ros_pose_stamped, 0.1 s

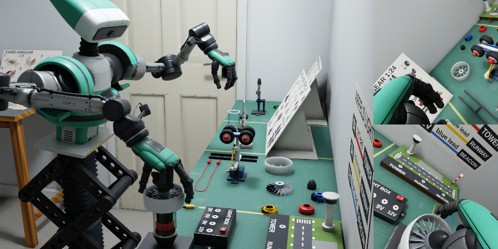R 468 -502 166, 0 0 -100, 99 -12 0, 96, tips 15 -13 123, 24 106 124, 7 107 126, -10 40 66, -22 39 59. L 478 218 268, 1 -1 -100, -97 26 -1, 17, tips 16 -31 124, 24 -63 125, 6 -63 125, -9 -40 66, -21 -39 59. Base. Camera 760 -1403 617, -24 93 -29, 97 25 -2
right_pose: {position: {x: 0.4677, y: -0.5018, z: 0.1662}, orientation: {x: -0.748, y: -0.663, z: 0.001, w: 0.001}}
right_gripper: {position: 0.0960}
right_thumb: {thumb_x: 0.0154, thumb_y: -0.0125, thumb_z: 0.1226}
right_index: {index_x: 0.0236, index_y: 0.1056, index_z: 0.1243}
right_middle: {middle_x: 0.0068, middle_y: 0.1067, middle_z: 0.1257}
right_ring: {ring_x: -0.0098, ring_y: 0.0404, ring_z: 0.0658}
right_little: {little_x: -0.0217, little_y: 0.0388, little_z: 0.0594}
left_pose: {position: {x: 0.4779, y: 0.2177, z: 0.2676}, orientation: {x: 0.609, y: -0.793, z: 0.007, w: 0.000}}
left_gripper: {position: 0.0169}
left_thumb: {thumb_x: 0.0156, thumb_y: -0.0308, thumb_z: 0.1240}
left_index: {index_x: 0.0241, index_y: -0.0629, index_z: 0.1254}
left_middle: {middle_x: 0.0062, middle_y: -0.0626, middle_z: 0.1250}
left_ring: {ring_x: -0.0095, ring_y: -0.0399, ring_z: 0.0659}
left_little: {little_x: -0.0209, little_y: -0.0391, little_z: 0.0595}
base: {forward: 0.0000, left: 0.0000, turn_left: 0.000}

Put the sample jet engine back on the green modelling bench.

right_pose: {position: {x: 0.4679, y: -0.5019, z: 0.1661}, orientation: {x: -0.748, y: -0.663, z: 0.001, w: 0.001}}
right_gripper: {position: 0.0951}
right_thumb: {thumb_x: 0.0145, thumb_y: -0.0066, thumb_z: 0.1246}
right_index: {index_x: 0.0236, index_y: 0.0976, index_z: 0.1253}
right_middle: {middle_x: 0.0068, middle_y: 0.1017, middle_z: 0.1257}
right_ring: {ring_x: -0.0101, ring_y: 0.0407, ring_z: 0.0657}
right_little: {little_x: -0.0215, little_y: 0.0388, little_z: 0.0595}
left_pose: {position: {x: 0.4780, y: 0.2176, z: 0.2676}, orientation: {x: 0.609, y: -0.793, z: 0.007, w: 0.000}}
left_gripper: {position: 0.0172}
left_thumb: {thumb_x: 0.0156, thumb_y: -0.0304, thumb_z: 0.1247}
left_index: {index_x: 0.0241, index_y: -0.0636, index_z: 0.1255}
left_middle: {middle_x: 0.0061, middle_y: -0.0619, middle_z: 0.1252}
left_ring: {ring_x: -0.0095, ring_y: -0.0401, ring_z: 0.0656}
left_little: {little_x: -0.0211, little_y: -0.0394, little_z: 0.0591}
